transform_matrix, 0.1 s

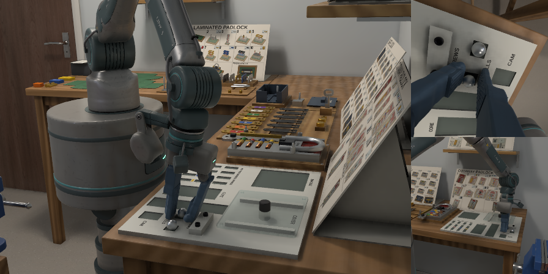R 406 -454 23, -20 0 -98, -98 0 20, 24. Base. Camera 748 -1232 423, -32 90 -29, 95 32 -3
matrix: 0.004 -0.980 -0.198 0.406 -1.000 -0.004 -0.004 -0.454 0.003 0.199 -0.980 0.023; gripper: 0.024
base: 0.000 0.000 0.000

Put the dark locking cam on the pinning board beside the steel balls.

matrix: 0.004 -0.980 -0.198 0.405 -1.000 -0.003 -0.005 -0.454 0.004 0.198 -0.980 0.043
